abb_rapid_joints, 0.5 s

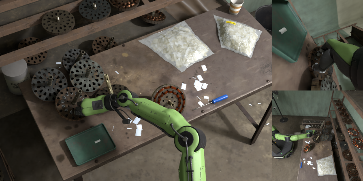R joints -23 118 68 32 77, 592 -567 37, 55 -28 -79, 73 62 29, 25, tips 15 19 124, 15 74 126, 6 44 74, -10 40 66. Torso joints 207. Camera 177 244 1447, 14 -56 -82, -96 -28 3
MoveAbsJ [-22.9,118.3,67.5,32.1,76.6], vmax, fine, tool0;
g_MoveTo 25.1;
Set_thumb [15.2,18.8,124.3];
Set_index [14.7,74.1,125.6];
Set_middle [6.3,43.7,73.8];
Set_ring [-10.0,40.2,65.9];
Set_torso [206.7];

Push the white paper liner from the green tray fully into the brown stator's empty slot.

MoveAbsJ [-19.1,113.4,70.9,29.7,73.2], vmax, fine, tool0;
g_MoveTo 26.7;
Set_thumb [17.7,17.5,125.6];
Set_index [14.9,75.0,125.3];
Set_middle [6.2,43.8,73.9];
Set_ring [-9.9,40.2,66.0];
Set_torso [219.7];
